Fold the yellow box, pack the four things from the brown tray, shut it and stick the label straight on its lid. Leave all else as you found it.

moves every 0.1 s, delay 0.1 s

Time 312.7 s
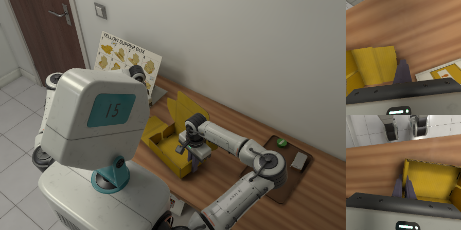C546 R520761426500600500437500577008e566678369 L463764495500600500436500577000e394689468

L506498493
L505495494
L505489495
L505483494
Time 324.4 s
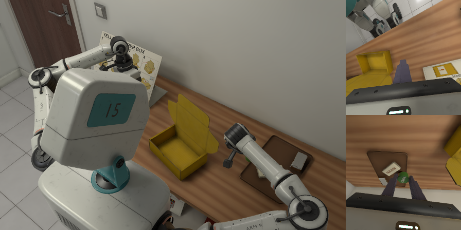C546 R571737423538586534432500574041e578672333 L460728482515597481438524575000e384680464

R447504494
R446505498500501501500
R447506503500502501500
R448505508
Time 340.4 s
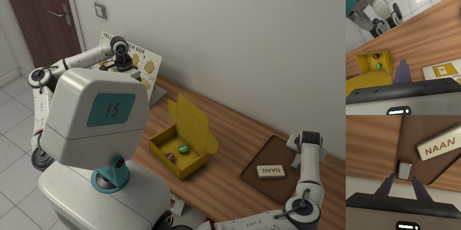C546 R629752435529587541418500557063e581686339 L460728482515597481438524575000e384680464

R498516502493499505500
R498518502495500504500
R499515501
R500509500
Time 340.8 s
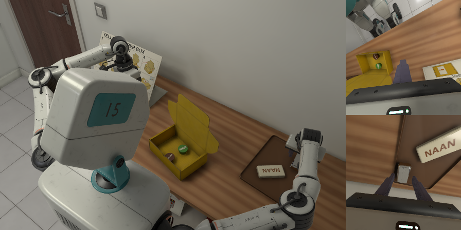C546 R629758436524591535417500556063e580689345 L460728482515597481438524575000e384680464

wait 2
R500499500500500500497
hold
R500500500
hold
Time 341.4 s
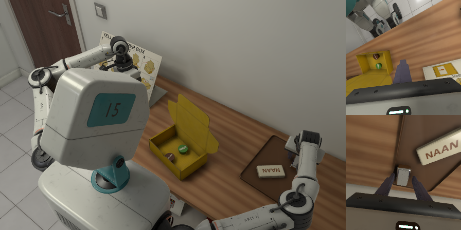C546 R629760436524591535417500556063e580690345 L460728482515597481438524575000e384680464

hold
R500500500500500500497
hold
R500500500500500500497
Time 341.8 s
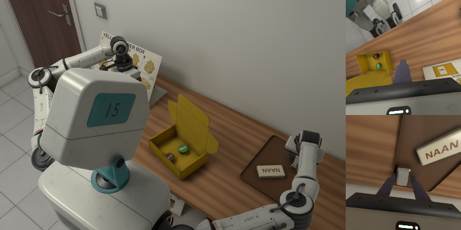C546 R629760436524591535417500556057e580690345 L460728482515597481438524575000e384680464

hold
R500500500500500500497
hold
R500500500500500500497
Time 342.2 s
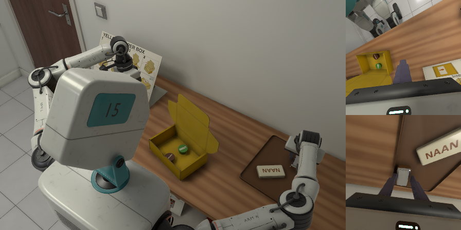C546 R629760436524591535417500556051e580690345 L460728482515597481438524575000e384680464

hold
R500500500500500500497
hold
R500500500500500500497
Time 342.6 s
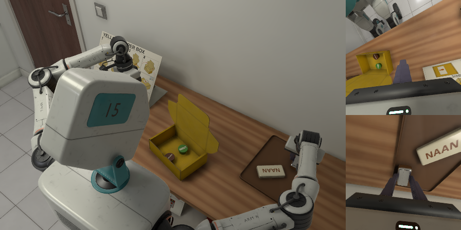C546 R629760436524591535417500556045e580690345 L460728482515597481438524575000e384680464

hold
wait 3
R500487500
R498474499
R490469496500501500500
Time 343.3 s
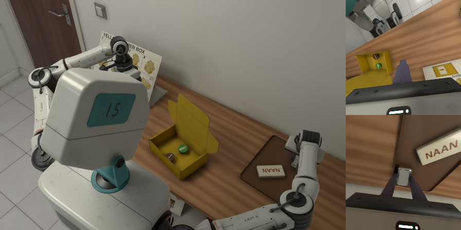C546 R629758436524591535417500556043e580689345 L461728482515597481438524575000e384680464

R480471493500503500500
R468478488500505500500
R458485483500505500500
R454488481500505500500
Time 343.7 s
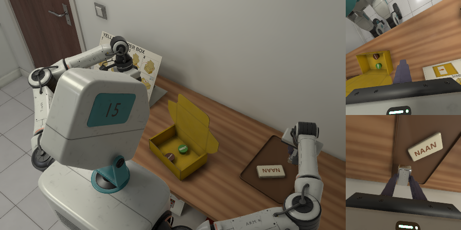C546 R620746432526590534420500560043e580682338 L460728482515597481438524575000e384680464

R453488480500505501500e499488477
R453488481500505501500
R453487482499504501500
R453488483499504501500
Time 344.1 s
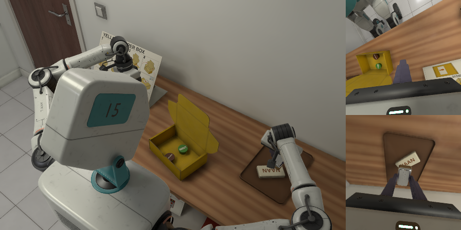C546 R599740424529590533425500566043e580677326 L460728482515597481438524575000e384680464

R452488484500503501500
R451488485500503501500
R451488486499503501500e495485503
R450489489499503501500
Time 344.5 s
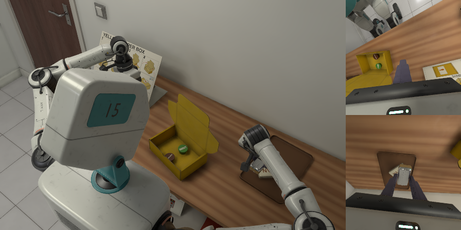C546 R578735416530590531429500570043e579674323 L461728482515597481438524575000e384680464

R450491492499503501500
R449493498499503501500
R448494503499503501500
R448494505e483476536
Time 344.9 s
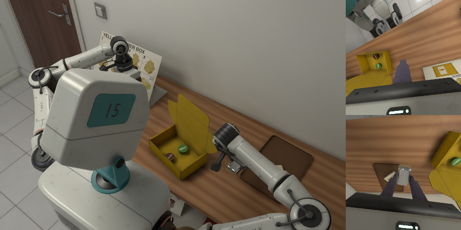C546 R556730412532590529432500574043e576666330 L461728482515597481438524575000e384680464

R449495507500502500500e480476537
R450498512e476480542
R452501518500502501500e473484545
R455504525e470489546
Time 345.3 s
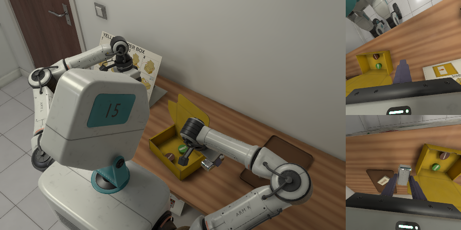C546 R533728415533590528435501576043e567656347 L460728482515597482438524575000e384680464

R459507530500501501500
R462508533
R464509536501501500500
R467510539
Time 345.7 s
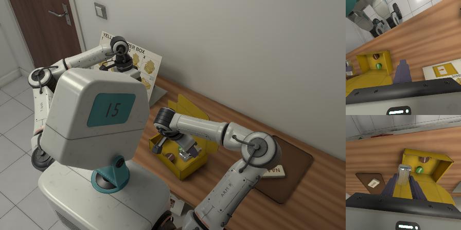C546 R514731428533591526437501577043e552653368 L460728482515597482438524575000e384680464

R471512542
R475514543
R478515541500500501500e469515526
R485517530
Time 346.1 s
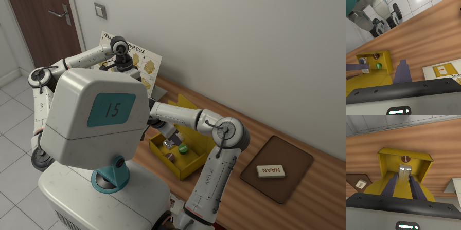C546 R500737445534591526438501578043e536658384 L460728482515597482438524575000e384680464

R493518517
R499512507
R500504503
hold
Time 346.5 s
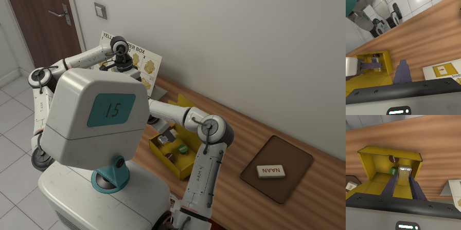C546 R496743454533591526438501578043e529663390 L461728482515597482438524575000e384680464

R500500500501500500500
hold
hold
R501510501
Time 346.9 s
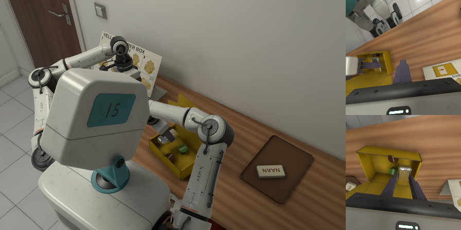C546 R496744454533591527438500578043e529663390 L460728482515597481438524575000e384680464

R501520501
R501526500
R500526500
R500522500
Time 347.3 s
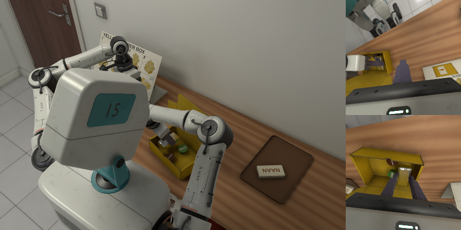C546 R496751455533591527438500578043e529667392 L460728482515597481438524575000e384680464

R500516500
R500512500
R500509500499500500507
R500505500
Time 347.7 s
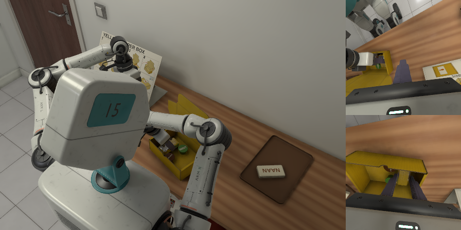C546 R496759455533590527438500578043e529671393 L460728482515597481438524575000e384680464

hold
hold
hold
hold
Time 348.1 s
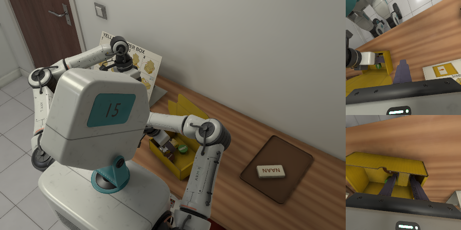C546 R496761455533591526438500578050e528672394 L460728482515597481438524575000e384680464

R500487500
R501473500500500500518
R504463495
R509461488500501501500
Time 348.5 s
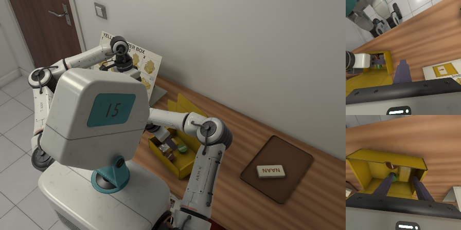C546 R496753454533591526438500578068e529669393 L460728482515597481438524575000e384680464

R520474476499504503500
R529491465498506504500
R533498460498507504500e538490471
R534499459498508505500e537492467
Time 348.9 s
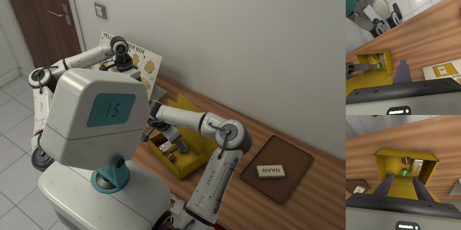C546 R506743442530592523443498582068e541662384 L461728482516597481438524575000e384680464

R535500460497509505500
R536500462497509505500
R538500464497510506500
R540501466497510507500
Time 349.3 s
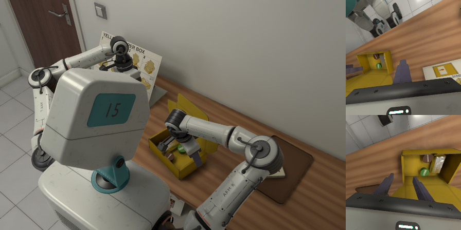C546 R522743425525595517454496589068e558660368 L460728482516597481438524575000e384680464

R543501471497510507500e529509456
R545502477496511507500
R547502485497511506500
R549503491497510506500
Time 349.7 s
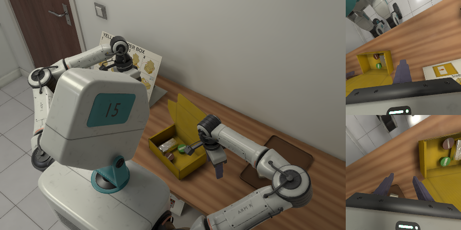C546 R542743414516598509469496595068e572664348 L460728482516597481438524575000e384680464

R550503497497509505500
R550503503498508505500
R550504508498507504500e503507497
R550504511498507503500
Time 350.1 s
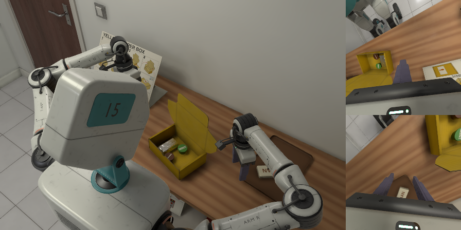C546 R564745414507600504483497598068e577671338 L460728482516597481438524575000e384680464

R549503513499506503500
R548504514499505503500
R548505516499505502500
R544508517499505502500
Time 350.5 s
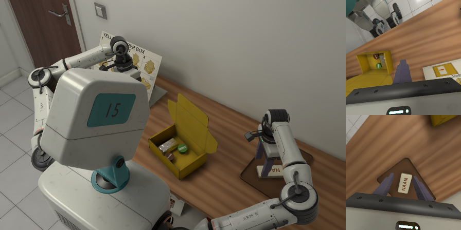C546 R586747419502600501492499600068e577675343 L461728482515597482438524575000e384680464

R531515513
R517520508500501500500
R507514504
R502505502
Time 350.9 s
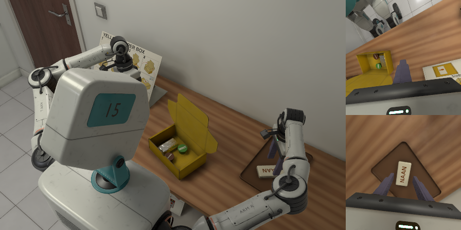C546 R598753424499600499496501600068e576681353 L461728482515597482438524575000e384680464

hold
hold
hold
hold
R499507500501501499500
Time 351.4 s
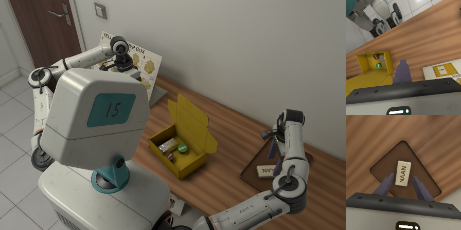C546 R598754424500600500496500600068e576682353 L460728482515597481438524575000e384680464

R499514499
R500516498500501500500
R500515500
R500514500
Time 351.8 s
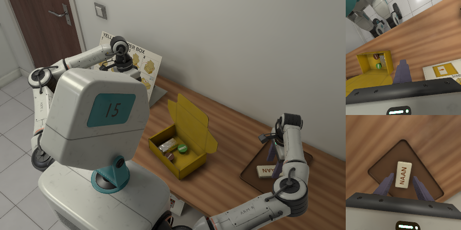C546 R598758424501600500497500600068e576683352 L461728482515597481438524575000e384680464

R500512500
R500507500
R500502500
hold
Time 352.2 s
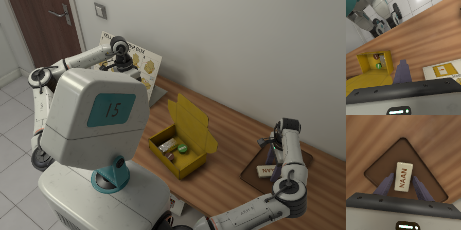C546 R598764424500600500497500600068e577686352 L461728482515597481438524575000e384680464

R500500500500500500497
R500500500500500500496
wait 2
R500500500500500500497
hold
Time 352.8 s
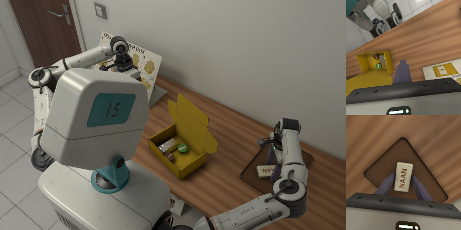C546 R598764424500600500497500600064e577686352 L460728482515597481438524575000e384680464

R500500500500500500497
hold
R500500500500500500497
hold
